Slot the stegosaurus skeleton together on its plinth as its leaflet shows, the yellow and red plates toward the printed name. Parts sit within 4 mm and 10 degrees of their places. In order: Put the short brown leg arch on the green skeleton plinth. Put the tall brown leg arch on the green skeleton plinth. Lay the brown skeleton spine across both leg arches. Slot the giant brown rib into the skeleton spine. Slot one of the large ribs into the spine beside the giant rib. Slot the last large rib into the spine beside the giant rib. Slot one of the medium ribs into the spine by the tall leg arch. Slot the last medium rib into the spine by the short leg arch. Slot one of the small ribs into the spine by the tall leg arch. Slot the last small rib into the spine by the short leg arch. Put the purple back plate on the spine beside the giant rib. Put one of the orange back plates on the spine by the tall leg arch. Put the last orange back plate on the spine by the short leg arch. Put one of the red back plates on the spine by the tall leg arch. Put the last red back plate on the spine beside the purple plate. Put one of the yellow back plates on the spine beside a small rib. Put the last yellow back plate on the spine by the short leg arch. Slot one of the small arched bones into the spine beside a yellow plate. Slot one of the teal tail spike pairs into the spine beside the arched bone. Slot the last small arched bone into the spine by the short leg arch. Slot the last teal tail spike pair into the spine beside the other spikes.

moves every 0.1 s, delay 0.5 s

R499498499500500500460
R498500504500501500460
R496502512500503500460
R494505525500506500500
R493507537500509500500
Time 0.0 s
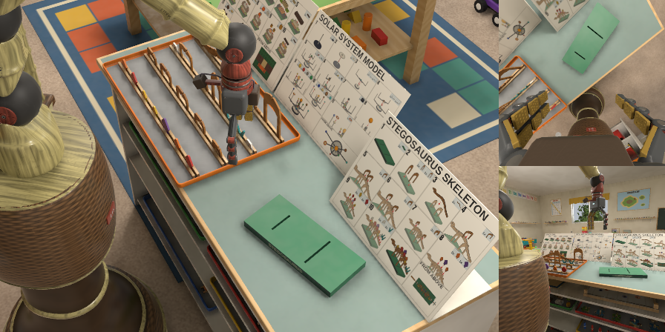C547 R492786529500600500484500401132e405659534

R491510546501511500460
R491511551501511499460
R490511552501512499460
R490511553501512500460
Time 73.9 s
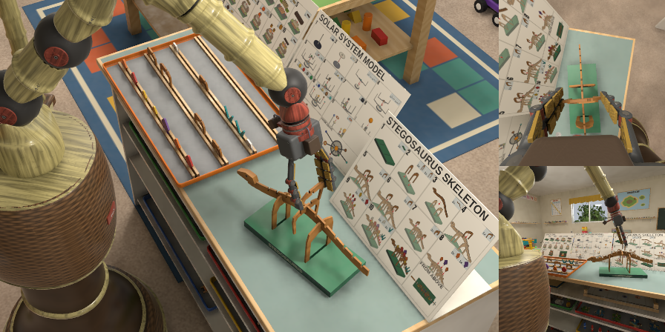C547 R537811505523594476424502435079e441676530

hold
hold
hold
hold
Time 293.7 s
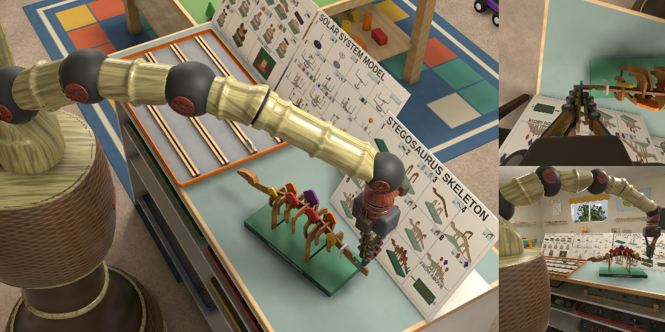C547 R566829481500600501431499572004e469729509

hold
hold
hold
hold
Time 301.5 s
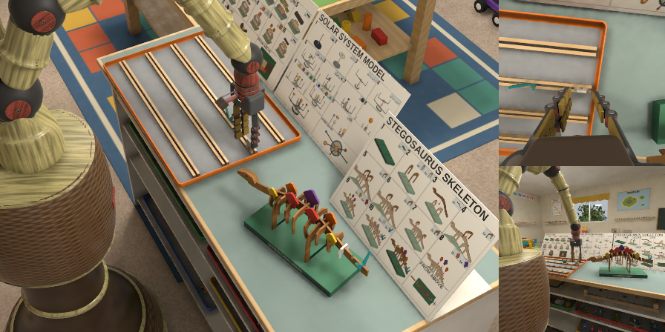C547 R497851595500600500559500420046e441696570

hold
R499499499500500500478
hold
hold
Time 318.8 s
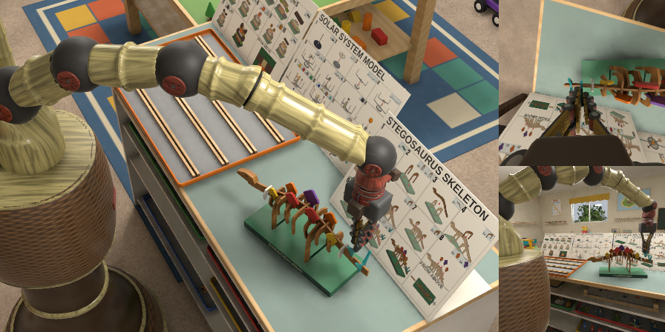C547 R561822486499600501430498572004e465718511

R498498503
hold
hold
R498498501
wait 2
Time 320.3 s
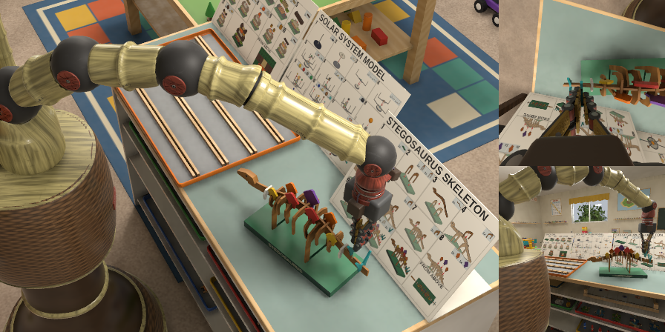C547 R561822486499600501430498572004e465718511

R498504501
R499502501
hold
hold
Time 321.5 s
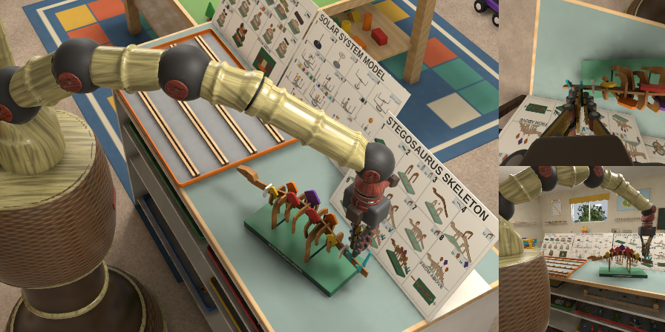C547 R561827486499600500431499572004e466721511

R498495501
R498493501
R499491501
R499490501
R499489501
R498490501
R498493501
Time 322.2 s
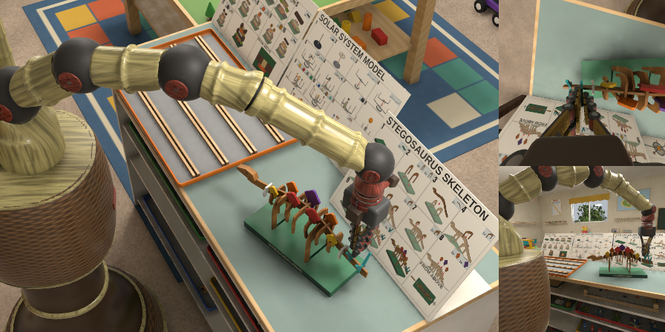C547 R560826486499600500431499572004e466720511

hold
hold
hold
hold
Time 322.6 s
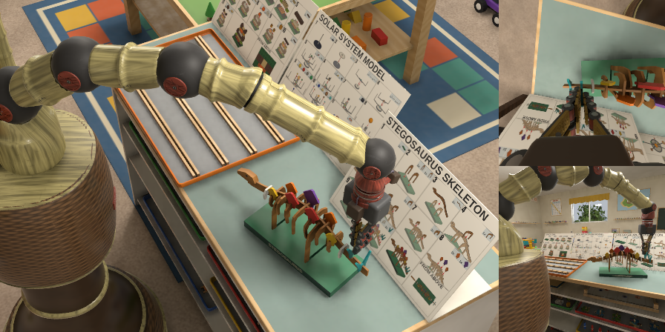C547 R561823486499600500431499572004e465718512

hold
hold
hold
R498499501
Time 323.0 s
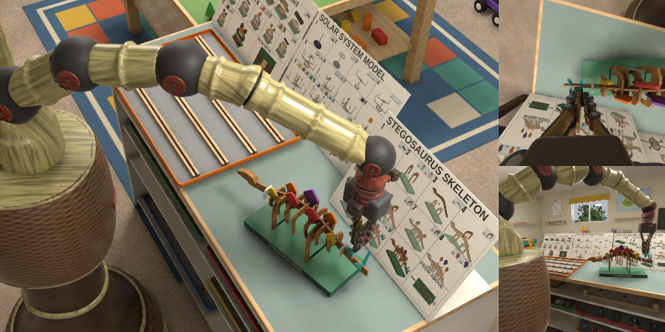C547 R561822486499600500431499572004e465718512

R498501501
R498503501
R498505501
R499505501
R499505501
R499504501
R498503501
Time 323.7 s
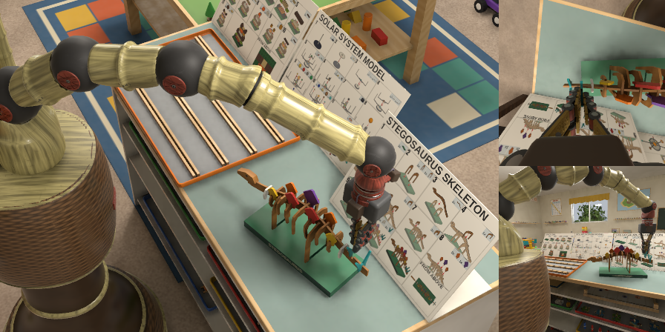C547 R560823486499600500431499572004e465719512

hold
hold
hold
hold
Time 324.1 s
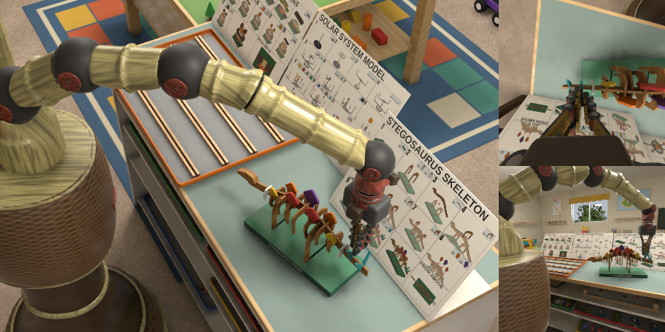C547 R561826486499600500431499572004e466720511

hold
hold
hold
hold
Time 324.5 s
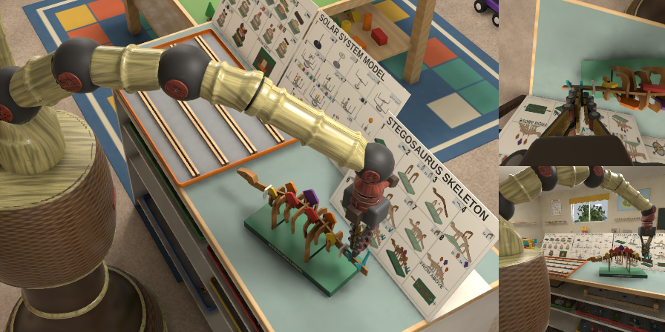C547 R560827486499600500431499572004e466720511

hold
R499499501
R499501501
R498501501
R498501501500500500510
R498499501500500500507
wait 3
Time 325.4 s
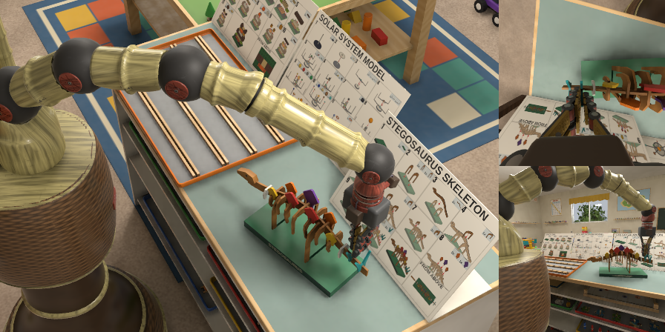C547 R560828486499600500431499572004e466721511

hold
R499498501
hold
hold
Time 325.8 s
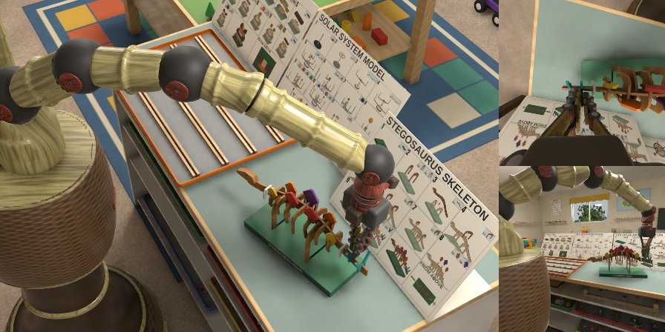C547 R560828486499600501431499572012e466721511

hold
R498489501
R498479501500500500540
R496464502500500499540
R490457505500500500540
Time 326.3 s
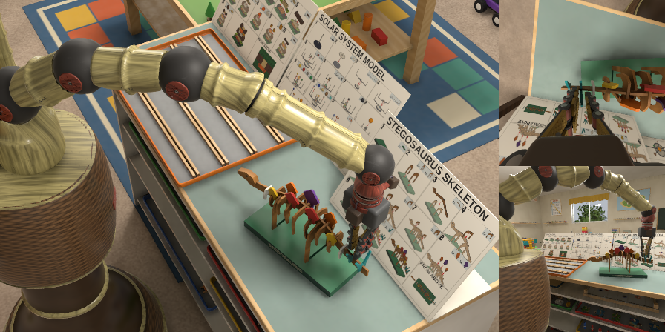C547 R561828486499600501431499572013e466721511

R480453510500500500540
R469457515500500500540
R462459518500500500540
R459460519500500501540
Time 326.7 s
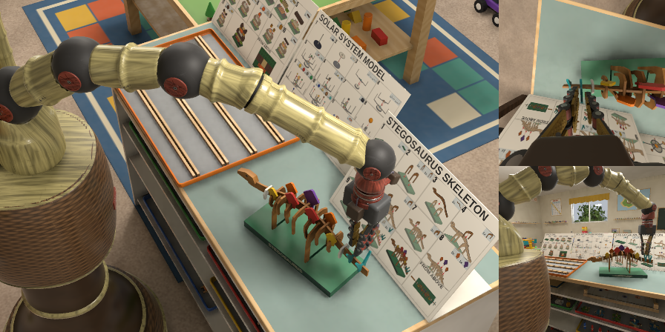C547 R560819486499600501431499572013e464716512

R460461520500500501540
R460462520500500501533
R460463519
R461464518
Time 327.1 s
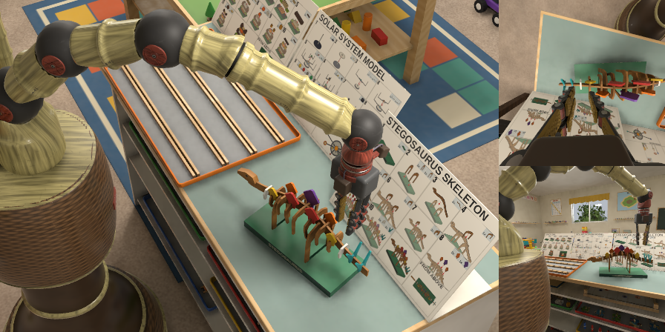C547 R549803491500600500431500572038e453697516

R467472516
R474483513
R484498508500500501500
R491509504
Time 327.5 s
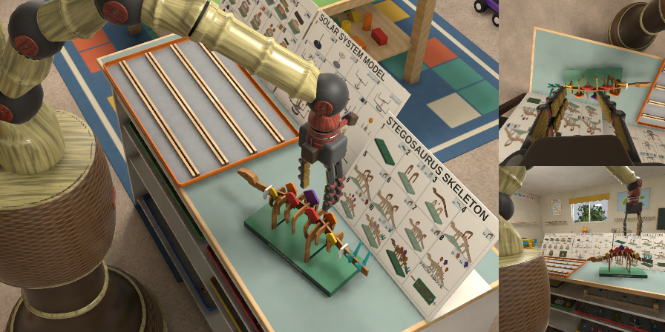C547 R532788499501600500431501572074e437679522

R496510502
R498506501
R498501500
hold
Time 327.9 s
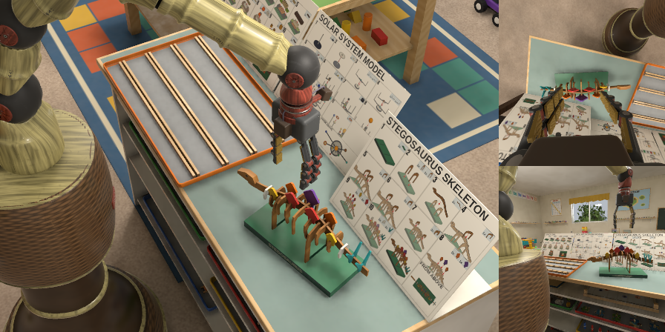C547 R521781504501600500431501572080e427671525

hold
hold
hold
hold
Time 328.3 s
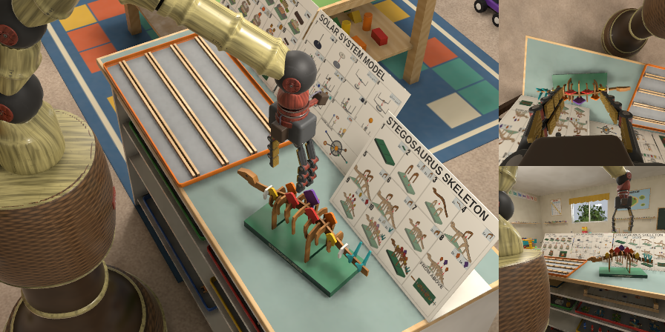C547 R520785504500600500431500572080e427672525

R499499500
R499499500
R499499500
hold
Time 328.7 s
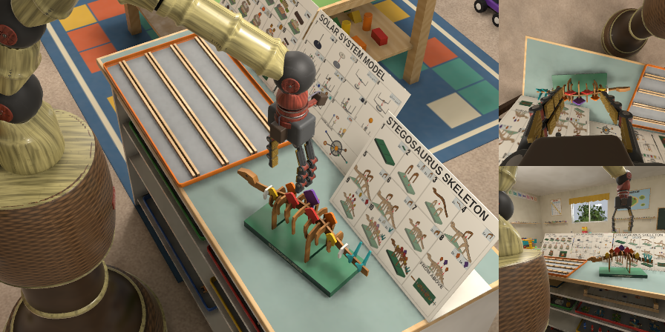C547 R520784504500600500431500572080e427672525

hold
hold
hold
hold
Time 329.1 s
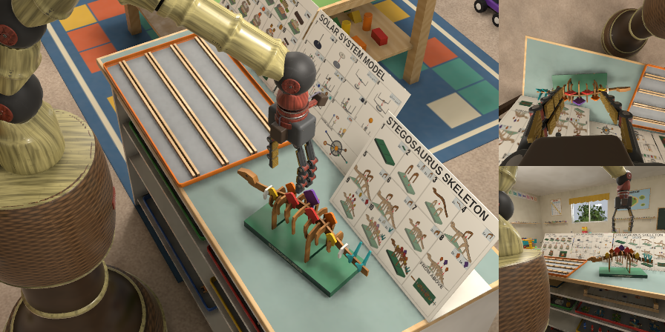C547 R520785504500600500431500572080e427672525

hold
hold
hold
hold
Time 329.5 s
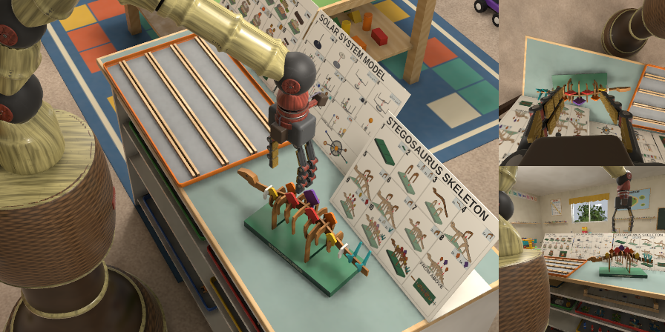C547 R520785504500600500431500572080e427672525

done
